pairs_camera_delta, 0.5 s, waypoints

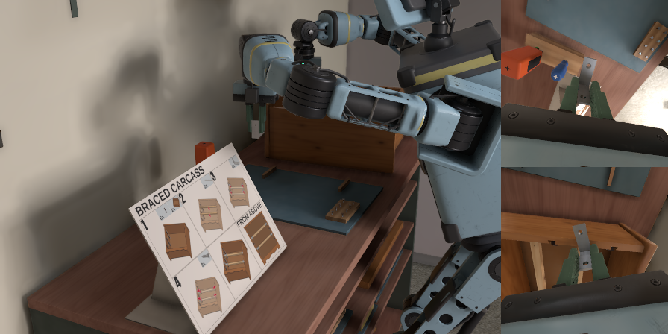R 179 -245 2003, 2 94 35, -100 -1 8, 19. L 16 -105 1577, 2 93 37, 96 8 -26, 19. Base. Camera 750, -2 -93 -36

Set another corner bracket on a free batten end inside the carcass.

R: position x=+1 y=+0 z=+2 rotation rx=-0.2 ry=+0.0 rz=+0.1 grip=-19 | L: position x=+1 y=-1 z=+2 rotation rx=-0.2 ry=+0.0 rz=+0.1 grip=-19 | base forward=-13 left=-69 turn_left=-6.0
